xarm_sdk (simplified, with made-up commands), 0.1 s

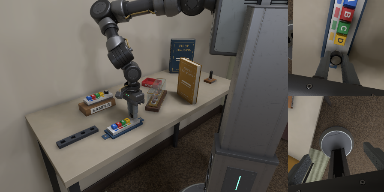R 379 -78 283, 0 0 -100, 0 -100 0, 110. L -66 471 53, -1 0 -100, 54 84 0, 23. Camera -782 214 541, 85 24 -46, 27 -96 0
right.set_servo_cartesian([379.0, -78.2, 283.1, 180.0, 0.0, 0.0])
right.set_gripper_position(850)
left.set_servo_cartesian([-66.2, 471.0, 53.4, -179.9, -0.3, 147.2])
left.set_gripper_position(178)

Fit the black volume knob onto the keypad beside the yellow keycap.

right.set_servo_cartesian([379.1, -78.4, 283.1, 180.0, 0.0, 0.0])
left.set_servo_cartesian([-66.4, 472.2, 46.3, -179.9, -0.3, 147.3])
left.set_gripper_position(0)
